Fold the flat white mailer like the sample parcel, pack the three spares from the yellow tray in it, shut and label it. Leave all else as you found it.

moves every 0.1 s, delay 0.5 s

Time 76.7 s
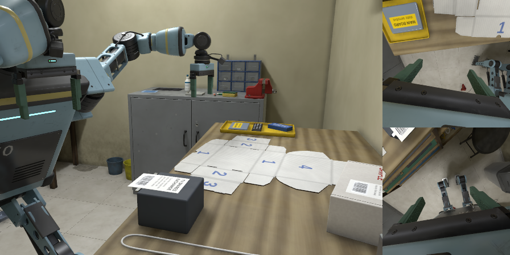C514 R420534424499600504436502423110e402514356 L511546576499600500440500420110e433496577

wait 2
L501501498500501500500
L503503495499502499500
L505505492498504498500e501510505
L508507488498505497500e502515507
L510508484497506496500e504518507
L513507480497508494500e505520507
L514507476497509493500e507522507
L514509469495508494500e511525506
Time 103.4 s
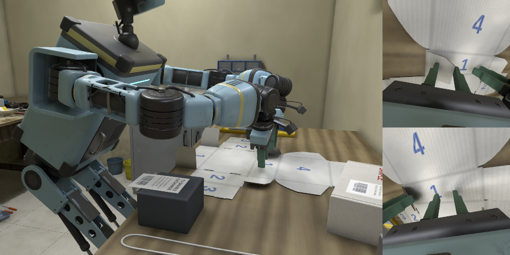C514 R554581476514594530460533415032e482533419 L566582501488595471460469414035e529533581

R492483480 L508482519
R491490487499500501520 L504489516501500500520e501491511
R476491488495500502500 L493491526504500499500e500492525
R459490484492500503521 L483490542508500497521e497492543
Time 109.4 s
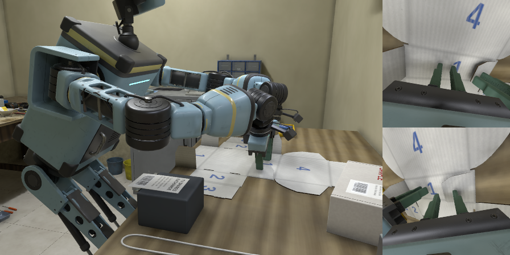C514 R552581473517589542467546418031e476537412 L561587492493598481463480409020e527534570

R492476479494500502519 L500490501
R493483481494500503500 L500490501
R493488486495500502514 L498489502500500500513
R486490491496500502500 L482486507
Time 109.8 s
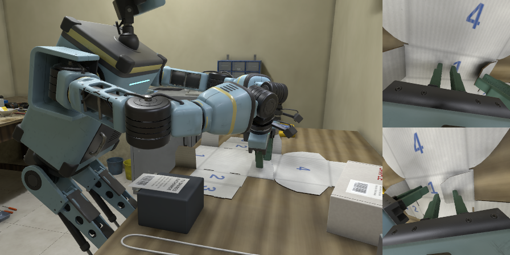C514 R551575470516590541467544417036e476534411 L561587492492598481463480409020e527533570

R477487494496500502512 L465483514500500500534
R471491491495500502500 L463484527501500500500
R470499482493500502511 L471488540503500500530e503493545
R469506477492500503500 L484495550504500499500
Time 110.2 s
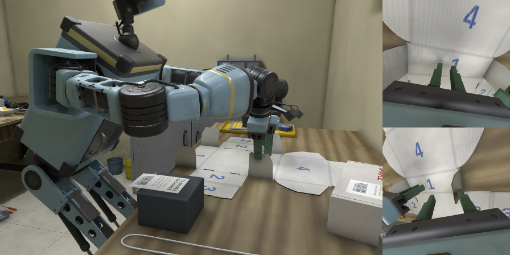C514 R548567463514593534465536414064e474528408 L560583492492598481463479409020e528531571

R469508476492500504510e481494485 L495501556505500499526
R470511478492500504500 L502504558505500499500
R470514481492500503509 L507503558506500498515
R469517482493500503500 L511503558506500498500e490495541
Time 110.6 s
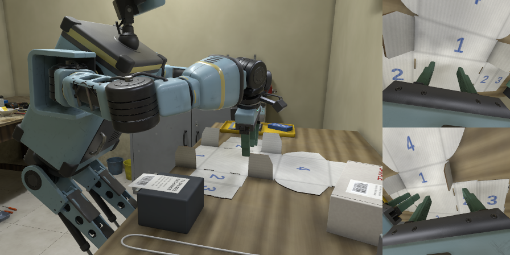C514 R536564458511596526464528411087e468525402 L547576503493598482463481409068e530529587

R469517483493500503503 L515503556506500499505e488494539
R474514486494499503500 L514502546505500499500
R482510490496500502500 L510502532504500499500
R491506495498500501500 L505502517
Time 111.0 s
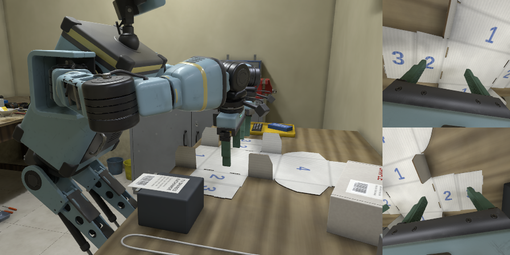C514 R523569449506599514463516408107e459524396 L547577528496599489463489408105e528529608

L502501506
hold
R500500500
hold
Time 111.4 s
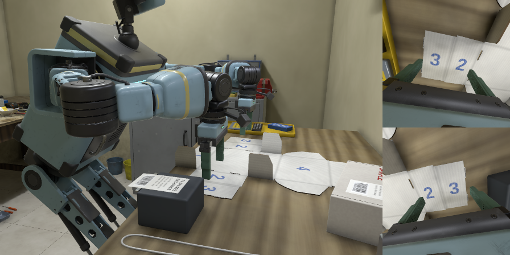C514 R512575443503600506463507407110e451525392 L553578547498600496463496407110e523527621

hold
R500516500 L499516499
R500531501 L498530499
R500530501500500501500 L499529499
R500517501 L500517499
R500507501 L500508500
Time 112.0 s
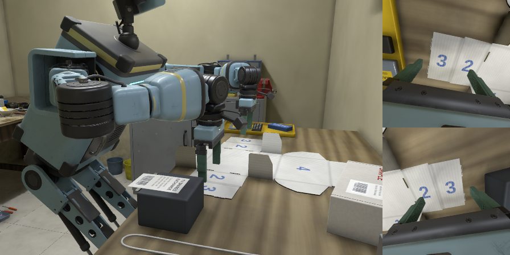C514 R511576443502600505463506407110e451526391 L553578549498600497463496407110e523527622

hold
L499503500500500500500
hold
hold
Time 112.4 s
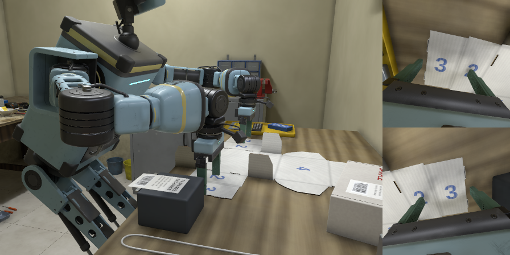C514 R511586443501600505463505407110e451530392 L553588548498600497463496407110e523532621

R502503506 L497503495
R503503510 L496502491
R503498510500500500500 L496498491500500501500
R502493506 L498493495501500500500e503493495
